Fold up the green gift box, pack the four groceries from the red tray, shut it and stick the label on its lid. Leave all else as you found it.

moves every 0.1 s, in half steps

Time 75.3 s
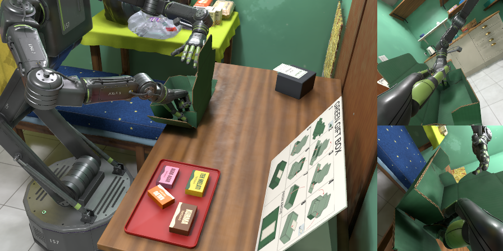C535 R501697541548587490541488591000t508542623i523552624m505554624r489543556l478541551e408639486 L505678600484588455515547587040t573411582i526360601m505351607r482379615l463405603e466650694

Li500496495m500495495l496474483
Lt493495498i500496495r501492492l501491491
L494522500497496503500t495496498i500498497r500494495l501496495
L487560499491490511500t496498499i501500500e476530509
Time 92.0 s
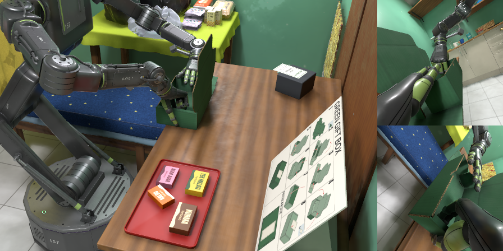C535 R496700543528593475535515592013t514530625i523559624m506557624r490543557l479541553e419630489 L504701593480580443498558582030t556396574i527356597m505346602r482355597l460379587e459664688

Rr500499503 Ll499498497
Rl500500501 Ll499498496
Rm500501500
R497498500500500500500 Ll500497495
Ll499497494
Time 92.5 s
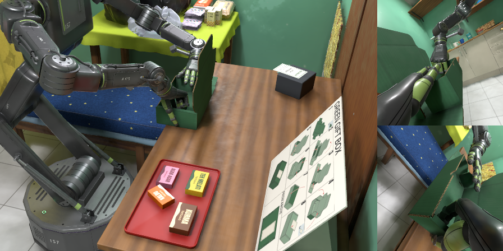C535 R496700543528593474535515592013t515530625i523559624m506558624r490543558l478541554e418630489 L504701593480580443498558582030t556396574i527356597m505346602r482355597l460378587e459664688

Ll499496493
Rr500499502 Ll499496492
Rt501507499 Ll499496492
Ll499496492
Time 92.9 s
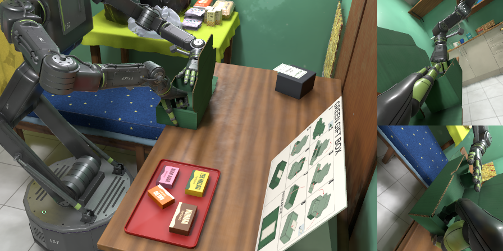C535 R496700543528592474535515592013t515530625i523559624m506558624r490542559l478541555e418630489 L504701593480580443498558582030t556396574i527356597m505346602r482355597l460375583e459664688

R497500500503500500500 L499496502l499497492
R493500499504500501500 Ll500498496
R492500501 L499496502l501502503
Ll501503505
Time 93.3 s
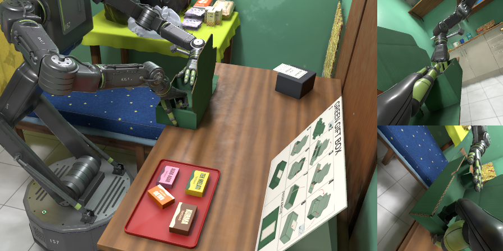C535 R495700543528593475535514593013t515531625i523559624m506558624r490542559l478541555e418630489 L504701593480580443498558582030t556396574i527356597m505346602r482355597l459372577e459664688

Ll501503505
Ll501504505
hold
Rr500499501 L497498500
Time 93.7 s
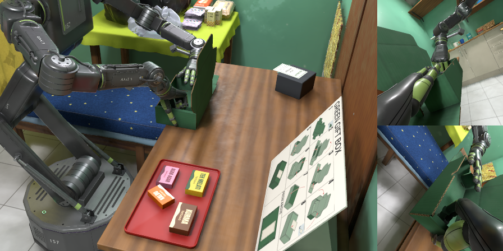C535 R495700543527593475535514593013t514531625i523559624m506558624r490542559l478541555e418630489 L504701593480580443498558582030t556396574i527356597m505346602r482355597l460376584e459664688

hold
hold
R497504500t501508498i500499500m500499500
R497508500t501509498r500499500l501500499 Ll500501501
R497510500r500500499
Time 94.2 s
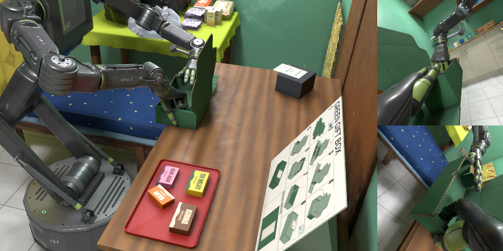C535 R495701543527593475535514593012t514531625i523558624m506558624r490542560l478541554e418630489 L504701593480580443498558582030t556396574i527356597m505346602r482355597l460378585e459664688

R497512500r500500498l500500498
R497514500t502509497 Ll500499500
R497516500499500502500l500501499
R497518497496502502500
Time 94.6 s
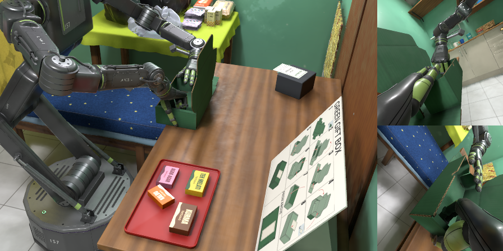C535 R495701543527593475535514593012t513530625i523556623m506558624r490543558l478541553e418631490 L503701593480580443498558582030t556396574i527356597m505346602r482355597l460377585e459664688

R497518497496502502500 Ll500500499
R495518496 Ll499499498
hold
Ll500498498
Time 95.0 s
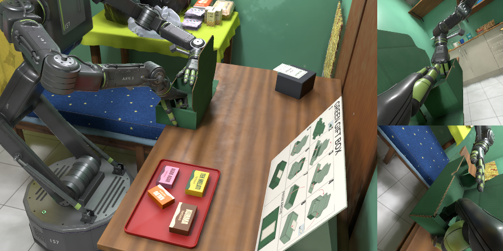C535 R495701544527593473536516592012t513529625i523555623m506557624r490543558l478541552e419631490 L503701594480580443498558582030t556396574i527356597m505346602r482355597l460378587e459664688

hold
hold
R495520493 Ll499499498
R495522493
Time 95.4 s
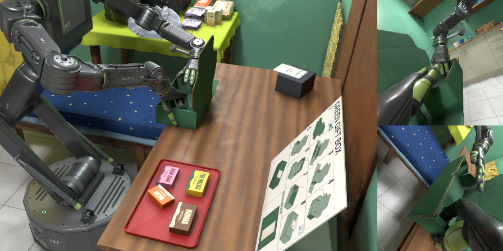C535 R495702544527593473536516592012t513529625i523555623m506557624r490543558l478541552e419631490 L503701593480580443498558582030t556396574i527356597m505346602r482355597l460376585e459664688

R495524493
R495526493 Ll500499499
hold
hold
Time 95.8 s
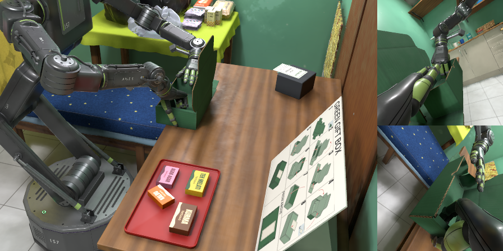C535 R495702544527593474536516592013t513528625i523554622m506557624r490543558l478541552e419631490 L503701593480580443498558582030t556396574i527356597m505346602r482355597l460377586e460664688

R494528492 Ll500498498
R494530492
R494532492
R494534492
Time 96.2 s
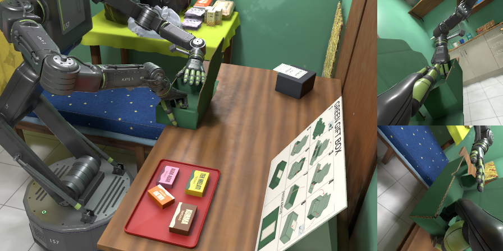C535 R495702544527593474536515592013t513527625i522553622m506557624r490543558l478541552e419631490 L503701593480580443498558582030t556396574i527356597m505346602r482355597l460376584e460664688

hold
hold
R494520489503500503500t504523494i500500501m500495498l501499500
R492506488508502499500t506537486i499494498m499488494r500500501
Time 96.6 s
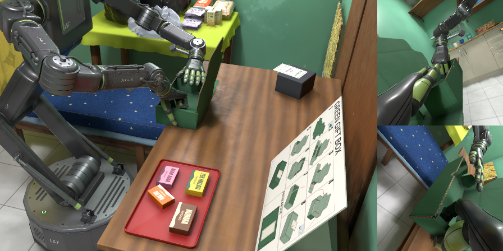C535 R495702543527593476536513592009t513529625i522552622m506555623r490543558l478541553e419632490 L503701593480580443498558582030t556396574i527356597m505346602r482355597l460376584e460664688

R492492488511504496500t508546477i498488495m499484491r500499500
R494482492512504495500m499489493r500499499l500501499 Ll500501501
R495480496514502493500t508543477i498489495r500499499
R498482499517502493500t507544477m501491495r500499499
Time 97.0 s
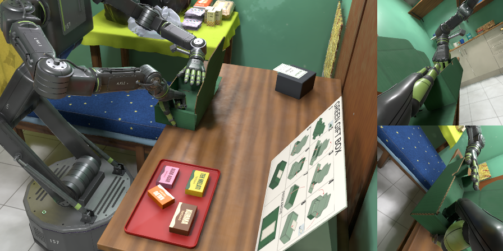C535 R494700542529594481537507592003t513531625i520549621m503549621r490546559l478542552e415632487 L504700593481580443498558582029t555396574i527356597m505346602r482355597l461378587e460664688

R498486499517502493500t507544477m502492496
R498488499517502493500r500499499l500500499 Ll499499498
R497490500518500492500i501492496m500494496
R497490500518500492500r500499499 Lt500501501l499499497
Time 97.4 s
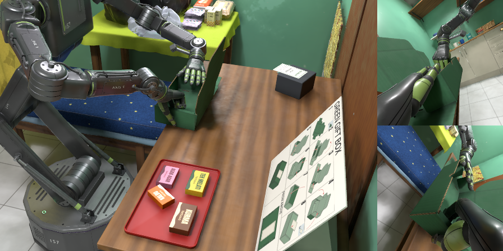C535 R494699541532594488537499593003t514530625i521548621m506548621r489547561l478542551e412633486 L504700593480580443498558582029t555395574i527356597m505346602r482355597l460379588e460664688

R496492499t506546476r500498499 Ll499498497
R497492500510502498500i498494497m499495497r500498499 Ll499498496
R497494503i498494497r500498499 Ll499498495
Lt500501502l499497494
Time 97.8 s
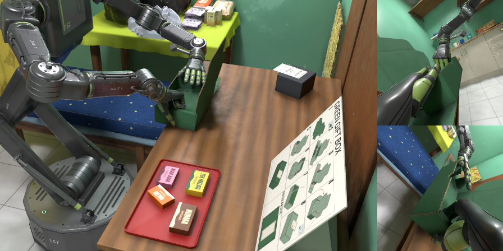C535 R494699541533594489538498593004t514530625i522548621m506549621r489548562l478542551e410633485 L504700593480580443498558582029t554395574i527356597m505346602r482355597l460378586e460664688

Rt504537485i499495498m499496498r500499499 Ll499497494
R497496503506504500500t501513497i499498499m500498499r500499499 Ll500499500
R497496500502506501500t500499500i500501500m500501500r500500499 Lt501501501l501502503
R497498500500506503500t501497500i500503500m501503500 Lt502501501l501502503
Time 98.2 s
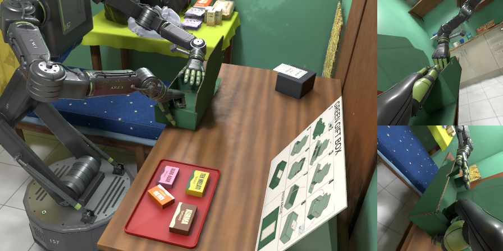C535 R494698541532594487540499592007t513527626i522549622m506550621r489548562l478542551e411633485 L504701593480580443498557582030t554396575i527356597m505346602r482355597l460377585e459664688

R497500500500506503500t501496499i501505500m501505500e504494501
R496498499t501495498i501514502m501514502r500498500l500499504e503492500 Lt501500499
R494496498500500500500t501498498i502513503m500514503r501495501l500499503
R494496495t501501499i501511503m500511503r501492504l501498506
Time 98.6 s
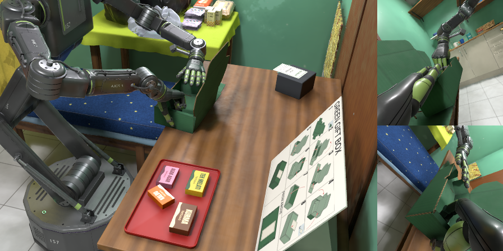C535 R494698540531594486542499591025t515522624i523562624m507563623r489545563l478540554e411631485 L504701593480580443498557582030t556396575i527356597m505346602r482355597l460377585e459664688

R495494496t501503500i501506502m499505502r501495502l500499503
R497496497t500503501l500500503
Rm500501501r500499501l500500502
Rt500502500i500501500
Rt500502500m500501500
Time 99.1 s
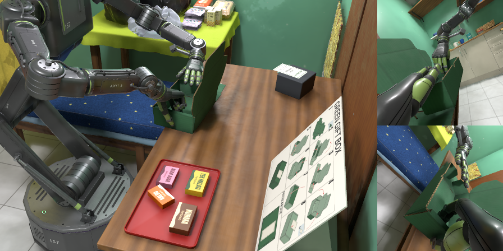C535 R494698540531594486542499591027t515525625i524567625m507567625r490541565l478539558e410631484 L504701593480580443498558582030t556397575i527356597m505346602r482355597l460377585e459664688

Rr500499502l500500501
Rt500502500 L505500497500504500500
L523502489500516500500
R498498499t500503499l501500501 L534506482500520500500
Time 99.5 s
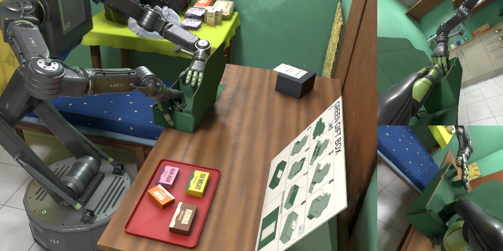C535 R494697540531594486542499591027t515525625i524567625m506567625r490540566l478539559e410631485 L506701592477580444502558582030t556397575i527356597m505346602r482355597l460377585e462664683

L526512486500516500500
R497496497i500496500m500496500r500500501 L511518494
R494496498503504500500t500501500r500501500 L504520498
R494496498504506498500i500496500m500496500r500500499 L502520501t499499500l500501501
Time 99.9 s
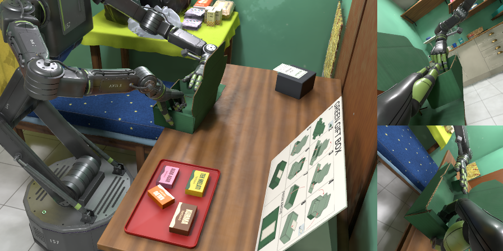C535 R493697539531594487543498590023t515526624i524564625m506564625r490541567l479539560e410631484 L510704590474579445508559581030t556396574i527356597m505346602r482355597l461376583e466663673

R494498498505504497500i500496500m500495500 L499518502l500501501
R495500496505504497500i500496500 Ll500502503
R497500495504504498500t500499500i500495500m500495500 Ll499503504
R497500495504504498500i500495500m500495500 Lt501501501
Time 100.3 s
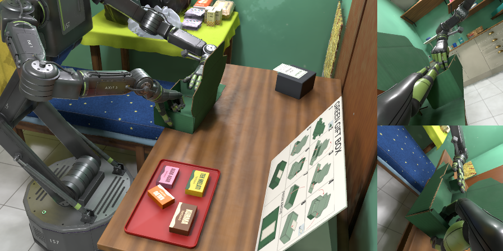C535 R492697538533594489546495589018t515526624i524559625m506559625r490540566l479539560e407631483 L510705590475579445509559580029t555396574i527356597m505346602r482355597l461376584e466663672

R495500496504504498500i500495500m500495500 Ll498502502
R494500498504504498500i500495500m500495500 Ll498502503
Ri500495500m500499500 Lt500501501
R498500499t500503500i500497500m500498499
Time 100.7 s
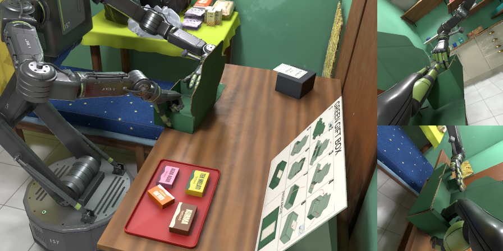C535 R492697538533594490548492588015t515525624i524554626m506556626r490540566l479539560e406632482 L511704590476579444509559580030t555396574i527356597m505346602r482355597l460375583e466663672

Rt501516496i498494497m499493496r500500499l500500499 Ll498502502
Rt503530490i496487494m499486493r500500497l500500497 Lt500500501l498502503
Rt505539481i495481490m498480488 Lt499500501
Ri496482490r500500497l501500497 Lt500500501
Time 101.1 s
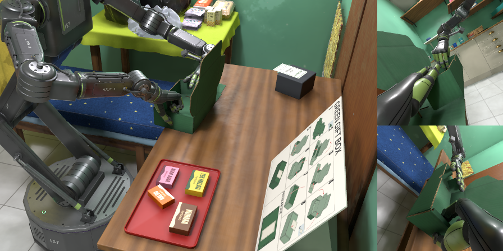C535 R492697538533594490548492588003t515535623i523552625m507554625r490540563l479540557e406632482 L511704590476579444509559580030t555396575i527356597m505346602r482355597l460376584e466663672

Rt505535482i496480490m498479488r500500497l501501498 Ll499504504
Rl501501498 L493518502505502507500
Rr500500497l500500498 Lt501501500
Rl500500498 Lt502501500
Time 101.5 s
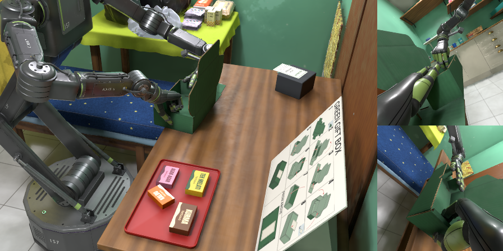C535 R492697538533594490547492588003t515535623i523552625m506554625r490540560l479540554e406632482 L511704590476579444510559580030t555396575i527356597m505346602r482355597l461378587e466663672

Lt501501500
Rr500501498l500501498
Lt500500501l498501500
Ll498501500
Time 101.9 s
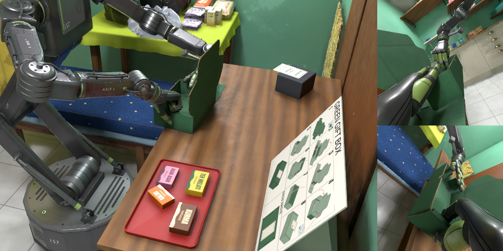C535 R492697538533594490547492588003t515535623i523552625m506554625r490541558l479541552e406632482 L511704590476579444510559580030t556396575i527356597m505346602r482355597l461378587e466663672

Rt505533483i496482491m499480488r500501498l500501498 Ll498501499
R500502497t504526488i497485493m499484491 Ll498501499
R501508496499500502500t503520492i498489495m499487493 Ll498500498
R500512494t502516494i497491496m499489494r499502499 Lt500500499l497499497
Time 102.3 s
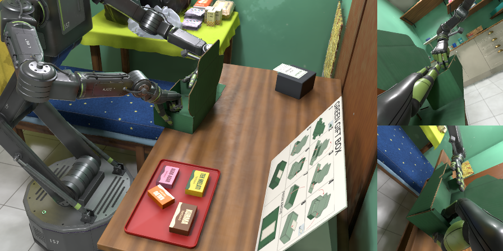C535 R492697538533594490547492588003t515534623i524552625m506554625r490542556l478542551e406632482 L510704590476579444510559580030t556396575i527356597m505346602r482355597l460378587e466663672

R500516494496500502500t502514496i498492497m500490495 Ll497499496
R499520492t502512497i498493498m502491496 Ll497498496
R499524492496502505500t502511497 Lt500500501l498498495
R498530490496502505500t502510498i499494498m499492497 Ll498499496
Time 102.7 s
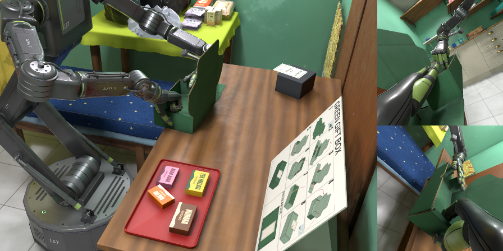C535 R492698538533594488547494588004t514534623i523552626m507553625r490543555l478542550e407632483 L510705590475579445510559580029t555396574i527356597m505346602r482355597l459375583e466663672

R498532490496500505500t502509497m499493497 Ll498498495
R496532489496500505500 Lt501501501l498499496
R496534489 Lt502501501l498499495
R495536488498502506500t501509498m499494498 Ll499498495
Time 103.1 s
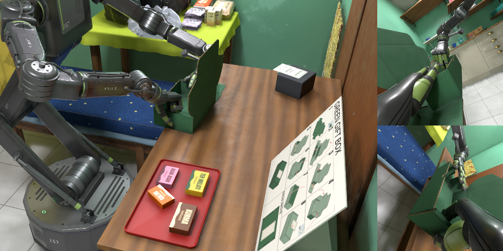C535 R492699538533593487547495588004t515533623i524552625m507553625r490543554l478542550e407633483 L510705591475579445509559580029t555395574i527356597m505346602r482355597l458373580e466663672

R495538488496502507500i498495498 Ll499499496
R495538488 Lt502502502l501502502
R493538486t502509498 Lt502502502l502505508
R493536486499500504500 Ll503506509
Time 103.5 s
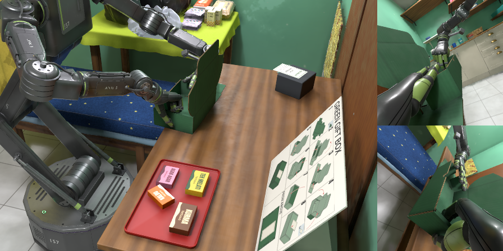C535 R492699538533593486547497588005t514532624i523552625m506553625r490543554l478542550e408633483 L510705591473579446508558581029t555396574i527356597m505346602r482355597l459375581e467663671

Ll502502505
Ll501501503
hold
hold
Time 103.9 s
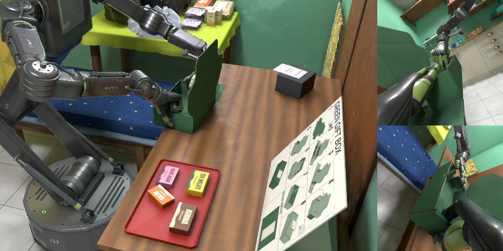C535 R492699538533593486547497588005t514532624i523552625m506553625r490543554l478542550e408633483 L510705590474579445509559581030t556396575i527356597m505346602r482355597l461374582e467663671

Ll499504504
Rt502512497i499494498m500493497r500500502l500500501 L496510499l499504505
R494530489t502516495i499492497m499491496 L496488502503498503500
R495522490t502517494i498491496 L495464506503496500500
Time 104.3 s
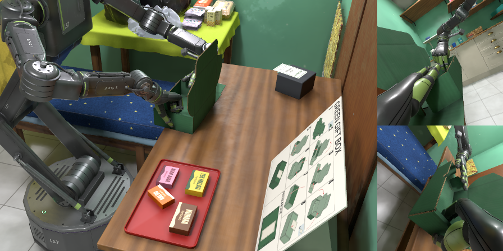C535 R492699538533593485547497588004t514533624i523552625m506553625r490543554l478542551e408632483 L510704591474580446509558581030t556397575i527356597m505346602r482355597l460377585e466663673

R495516493500500503500 L494444516501492496500t500500499l500502502
R497510495502500501500 L491432529502488491500t499499499l500498498e486478583
R495504496501500498500 L489426543503482487500e478466601
R497498497 L485426551503478484500l500499498
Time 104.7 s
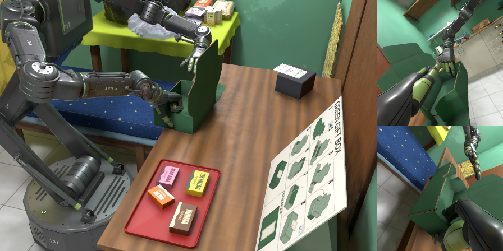C535 R492699538533593486547497588004t514533623i523552625m505553625r490543555l477542551e407632483 L508689598487583446504555584030t556396574i527356597m505346602r482355597l460377585e463658690

R500498503500496500500 L485424553505478483500l500500499
R502498510500494500500 L485430548503482484500l501500500
R502498513501492498500 L489458528501490490500
R504498511501492498500
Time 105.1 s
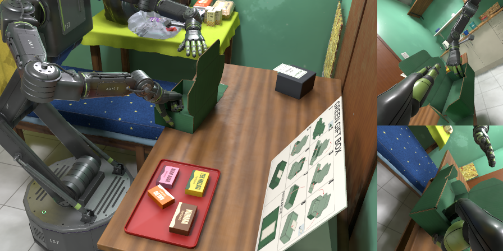C535 R493699539534593488542496590004t514533623i523552625m505552625r490543556l477542551e408633483 L507678607501585447499553585030t556396574i527356597m505346602r482355597l461377585e457650706

R505498510500492500500
R504498511500492500500
R501498511500492500500
R499498510500492500500
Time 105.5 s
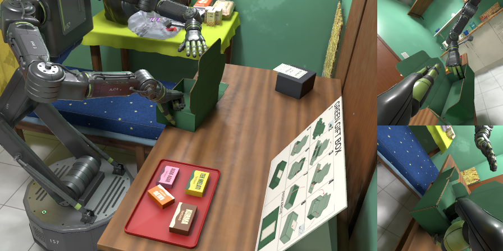C535 R494699542535593490537496593004t515533623i523552625m505552625r490543556l477542551e410633485 L507678606501585447499553585030t556396574i527356597m505346602r482355597l461377585e457650706

hold
R499498502
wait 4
R497496500 L497496500
R493494502
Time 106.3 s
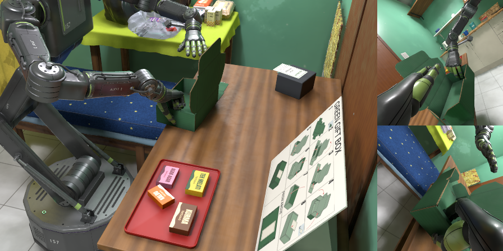C535 R494699542535593490536496593004t515533623i523552625m505552625r490543556l478542551e410633485 L507678606501585447499553585030t556396574i527356597m505346602r482355597l461377585e457650706

hold
Ll499500500
R497498500
hold
Rt500517494
Lt505504502i500503503m500501501
Lt521524515i499512513m500509509r501514512l500502502
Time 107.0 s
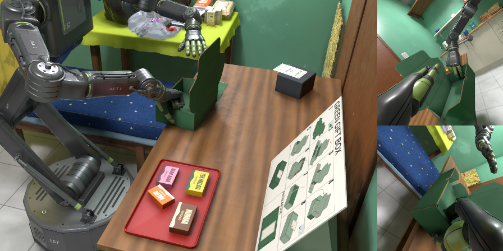C535 R493698542535593490536496593004t515533623i523552625m505552625r490543556l478542551e410633485 L507678607501585447499553585030t556397575i527357597m505347602r482355597l460377585e457650706

Lt519554534i498522520m501522517r503559523l503526517
Lt493580545i498530522m502538520r506595497l513567511
Lt447591536i499522514m502537514r507586457l518579479
Lt443567518i499516508r507545447l513555458
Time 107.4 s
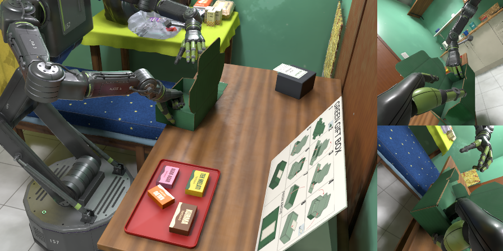C535 R493698542535593490536496593004t515533623i523552625m505552625r490543556l478542551e410633485 L507678607501585447499553585074t558474622i524387621m506383624r488450599l470443597e457650706

Lt463536502m500510502l508519467
Lt486515497r500501491l504501488
Lt493506498l502500495
R497498500500498500500t501523491i497487494m500489494 Ll501499496
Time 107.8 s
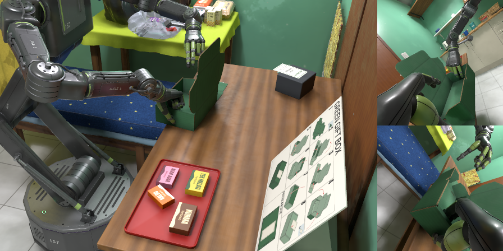C535 R493698542535593490536496593004t515533623i523552625m505552625r490543556l478542551e410633485 L507678607501585447499553585096t519512623i524394624m506393625r490460567l478462563e457650706

R500498500500494500500t501524490 Ll501500498
R500496500500490500500t501526490i497485494m500487493 Ll500500499
R500496500500490500500
R502498501500490500500e507498504
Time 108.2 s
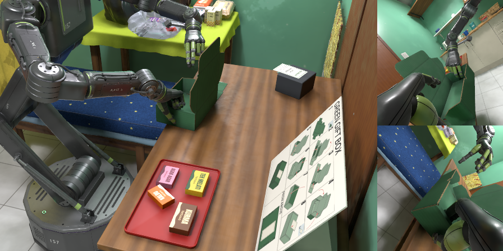C535 R494698542535593492531496595003t514533623i521553626m504551625r490543556l478542551e410634485 L507678607501585447499553585096t516512623i524394624m506393626r490460567l479461560e457650706

R500498503500490500500
R499498502500490500500
R499498502501490498500t501525490i499484493
hold
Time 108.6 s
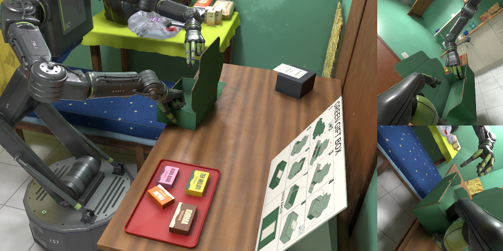C535 R494698543536593495523496597003t515533623i523553626m503551625r490543556l478542551e411634486 L507678607501585447499553585096t515512623i524394624m506393626r490460567l479461560e457650706

R498498499500498500500
Rt500527489i494489495
hold
hold
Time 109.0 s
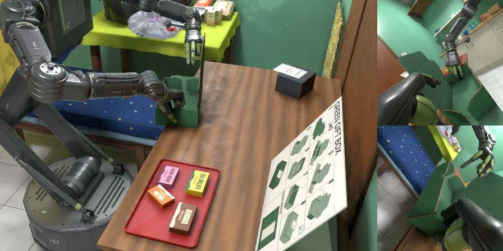C535 R494698543536593496522496597004t512532624i524549625m503551625r490543556l478542551e411634486 L507678607501585447499553585096t515512623i524394624m506393626r490460567l479461560e457650706

R499498502500502500500t504528489
R500498500500506500500
R500498500500510500500
R500496500500510500500
